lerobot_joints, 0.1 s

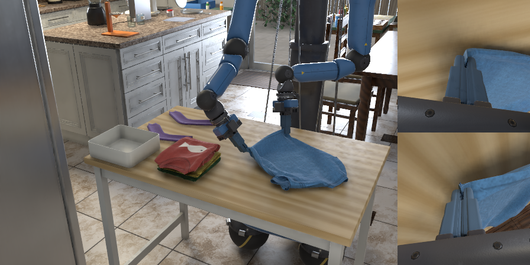R joints -3 26 50 37 -84 -69, 540 -60 821, -13 59 -80, -88 30 36, 3. L joints -49 -11 103 -19 -88 25, 331 40 822, 29 17 -94, 36 89 27, 3. Torso joints 761. Base. Camera 1814 457 1505, -80 -44 -41, -47 88 -3
{"right_j1.pos": -2.9, "right_j2.pos": 25.7, "right_j3.pos": 49.9, "right_j4.pos": 36.5, "right_j5.pos": -84.1, "right_j6.pos": -68.9, "right_grip.pos": 3, "left_j1.pos": -48.8, "left_j2.pos": -11.4, "left_j3.pos": 102.8, "left_j4.pos": -19.1, "left_j5.pos": -87.6, "left_j6.pos": 25.2, "left_grip.pos": 3, "t1.pos": 760.8, "forward.pos": 0.0, "left.pos": 0.0, "turn_left.pos": 0.0}

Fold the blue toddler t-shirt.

{"right_j1.pos": -1.0, "right_j2.pos": 26.5, "right_j3.pos": 46.5, "right_j4.pos": 36.6, "right_j5.pos": -85.0, "right_j6.pos": -71.9, "right_grip.pos": 0, "left_j1.pos": -51.4, "left_j2.pos": -10.1, "left_j3.pos": 100.5, "left_j4.pos": -17.8, "left_j5.pos": -87.3, "left_j6.pos": 28.5, "left_grip.pos": 0, "t1.pos": 760.8, "forward.pos": 0.0, "left.pos": 0.0, "turn_left.pos": 0.0}
